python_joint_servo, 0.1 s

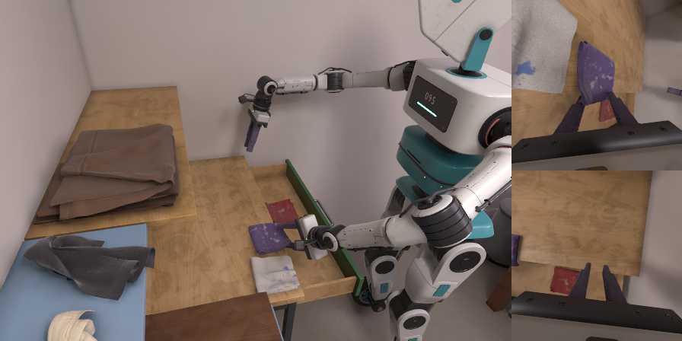R joints 67 44 -63 69 -112 79 12, 624 -345 914, 25 4 -97, 14 -99 0, 29. L joints 74 30 -126 82 -103 -7 92, 527 30 774, 37 -69 -62, 29 -54 79, 57. Torso joints 409. Base. Camera 736 825 1575, -10 -83 -55, -99 10 3
right.servo_j([1.177, 0.761, -1.102, 1.199, -1.957, 1.387, 0.218])
right.gripper.move(0.029)
left.servo_j([1.299, 0.527, -2.206, 1.436, -1.805, -0.118, 1.600])
left.gripper.move(0.057)
torso.move(0.409)
base.move(0.000, 0.000, 0.000)

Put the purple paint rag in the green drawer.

left.servo_j([1.304, 0.546, -2.200, 1.457, -1.803, -0.111, 1.588])
left.gripper.move(0.052)
